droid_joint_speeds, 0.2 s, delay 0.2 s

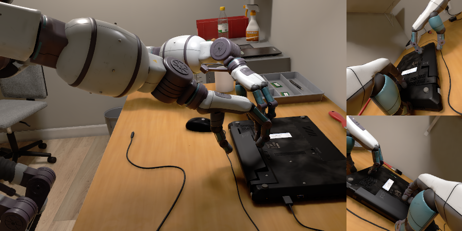R joints -18 135 36 92 55 -27 76, 956 -343 64, 25 0 -97, 97 0 25, 59, tips 22 18 153, 30 97 155, 6 97 154. L joints 116 6 -64 45 91 -49 -36, 1035 -152 43, 16 -26 -95, -47 83 -30, 38, tips 21 -27 153, 30 -84 154, 6 -87 154. Torso joints 221. Camera 822 -1090 465, -5 92 -39, 100 1 -9

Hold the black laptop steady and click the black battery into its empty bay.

[-0.09, 0.02, 0.09, -0.13, 0.47, -0.09, -0.46, 0.51, 0.000, 0.000, 0.000, 0.000, 0.000, 0.000, 0.000, 0.000, 0.000, 0.01, 0.00, 0.00, 0.01, -0.01, 0.00, 0.01, 0.80, 0.000, 0.000, 0.000, 0.000, 0.000, 0.000, 0.000, 0.000, 0.000, -0.005]
